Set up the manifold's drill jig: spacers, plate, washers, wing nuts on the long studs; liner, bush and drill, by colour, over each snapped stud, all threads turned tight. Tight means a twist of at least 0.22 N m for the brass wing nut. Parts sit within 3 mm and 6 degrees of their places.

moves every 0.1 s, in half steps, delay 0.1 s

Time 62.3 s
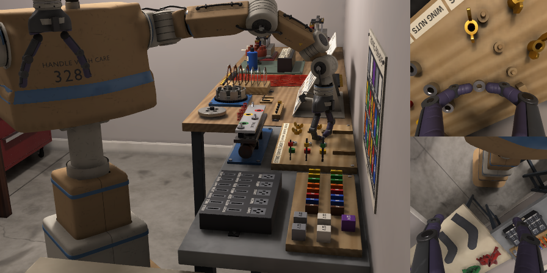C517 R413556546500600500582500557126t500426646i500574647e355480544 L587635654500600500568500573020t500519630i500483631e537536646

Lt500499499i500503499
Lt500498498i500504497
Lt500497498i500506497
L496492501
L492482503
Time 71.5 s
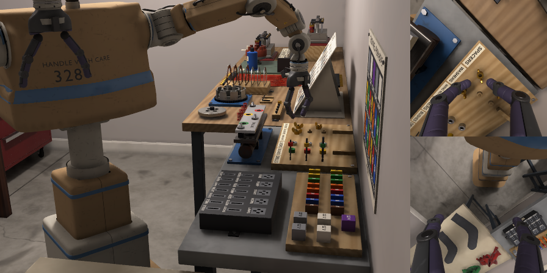C517 R413556546500600500582500557126t500426646i500574647e355480544 L573622684500600500584500554028t500523646i500478646e536523653

L500512500
L497510499
L497504499
hold
hold
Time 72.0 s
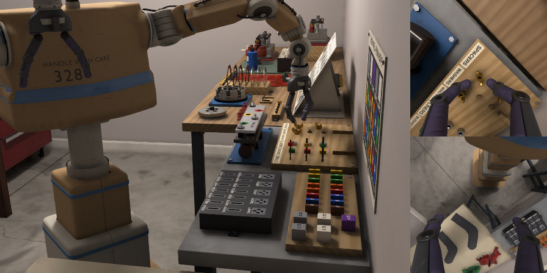C517 R414556546500600500582500557126t500426646i500574647e355480544 L573626683500600500585501553028t500523646i500478646e537526653

L497518502502504499500t500495500i500505500
L496534505502506499500
L498526504t500495500i500505500
L498506501499502498500t500495500i500505500
Lt500495500i500505500
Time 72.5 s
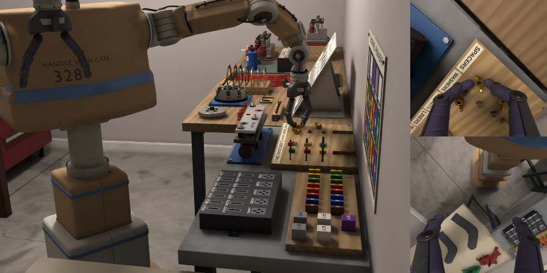C517 R414556546500600500582500557126t500426646i500574647e355480544 L573631684500600500586500551019t500518646i500482647e538529654

L496496501t500495500i500505500
Lt500498499i500503499
Lt500493497i500510496
Lt500489495i500517492
Lt500487494i500519491
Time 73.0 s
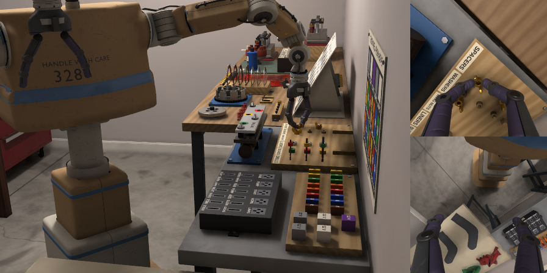C517 R413556546500600500582500557126t500426646i500574647e355480544 L573631684500600500586500551012t500514646i500486647e538530654

L497490499
L493482500i500519492
L477466501500492500500
L459448504500484500500
L436434505500476500500
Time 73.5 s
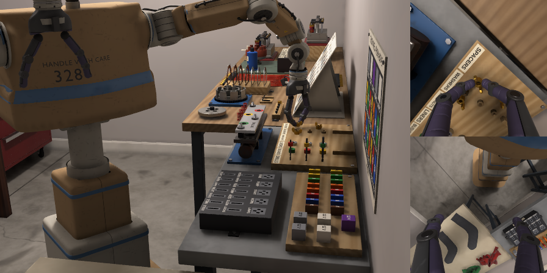C517 R414556546500600500582500557126t500426646i500574647e355480544 L572628684500600500585500552010t500513645i500486646e537527653

L417426506498470501500
L404422508498464501500
L402424509501462502500e463434472
L408432510501464502500
L409438509499466503500
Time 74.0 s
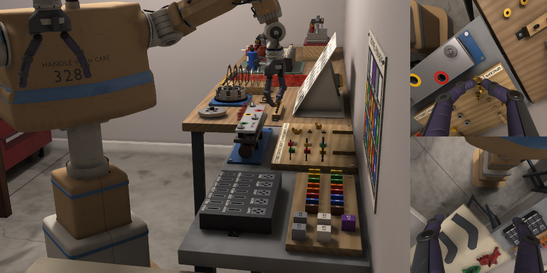C517 R413556546500600500582500557126t500426646i500574647e355480544 L551610686501600500568499574010t500513645i500486646e529511644

L424456506499472503500
L443476505499478503500
L469492504
hold
hold
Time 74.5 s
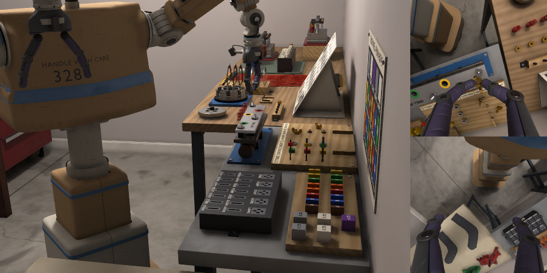C517 R413556546500600500582500557126t500426646i500574647e355480544 L535601688501600500550500587010t500513645i500486646e524503642

hold
L497514502
L498528504
L498528504
L497520502
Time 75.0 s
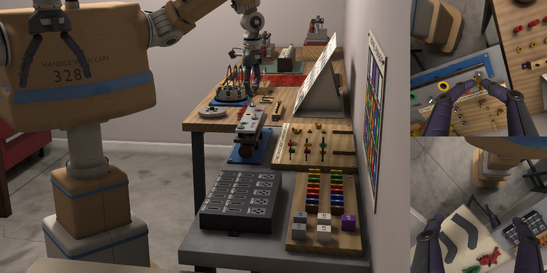C517 R413556546500600500582500557126t500426646i500574647e355480544 L535604688500600500550500587010t500513645i500486646e526505643

L497512499
L496510501
L496506501
L498504501500506500500
L497500499500544500500
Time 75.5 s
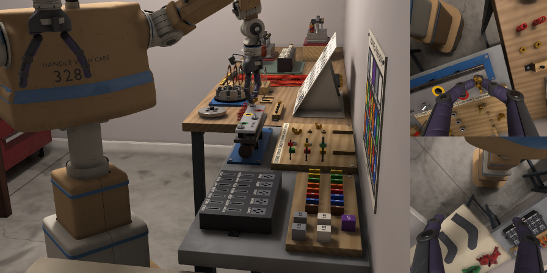C517 R413556546500600500582500557126t500426646i500574647e355480544 L535609688500600500550500587010t500513645i500486646e528508644

L497498499500586500500
L497496499499608498500
L497496499499614498500
L497498499500616500500
L497498499500606500500
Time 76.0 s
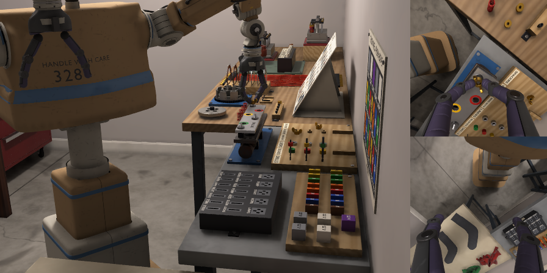C517 R413556546500600500582500557126t500426646i500574647e355480544 L535609688500600500594500533010t500513646i500487646e529510643

L497496499500570500500
hold
hold
hold
L507490514t500494498i500510497
